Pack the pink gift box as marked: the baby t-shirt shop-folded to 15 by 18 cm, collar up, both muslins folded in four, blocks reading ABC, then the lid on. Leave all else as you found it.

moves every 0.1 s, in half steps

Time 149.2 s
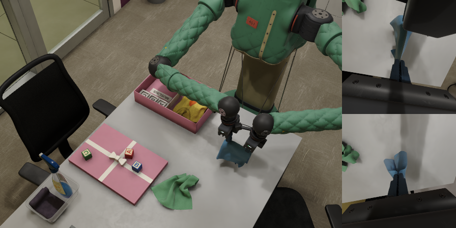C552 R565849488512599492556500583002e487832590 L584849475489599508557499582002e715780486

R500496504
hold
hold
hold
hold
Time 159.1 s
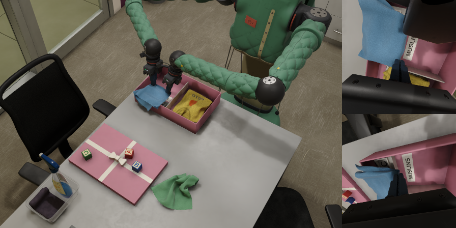C552 R478868590500597475556521580002e448815725 L497868577477597491553520582002e601778502

R519518525 L519518525
R517516523 L519516523
R519516525 L519518525
R519516525 L519516525
R519516523 L519516525
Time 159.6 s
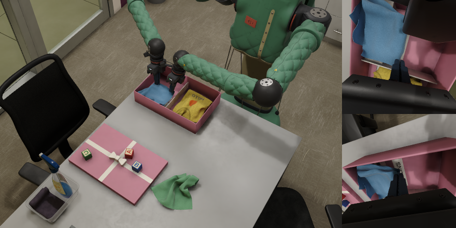C552 R482873596500597475557521580002e450814731 L501873584477597491553520582002e599782503

R519518525502500498500 L519516525502500498500
R519518525 L519516525
R519516525502500500500 L519518525
R519516525502500500500 L519518525502502500500
R519516525502500498500 L519516525504502498500e490514506
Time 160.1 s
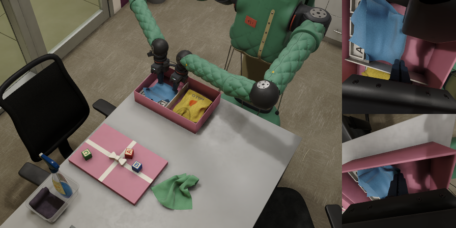C552 R487879603501597477557519580002e451812735 L506879590478597493554518582002e597786504

R519516523504500498500 L519516525504500498500e488514509
R519514523504498498500 L517514523502500498500e490518506
R517512521504498498500e502496504 L517514521504500498500
R515510517e500490504 L515510517
R513506513502500498500e502500502 L511506514502500498500
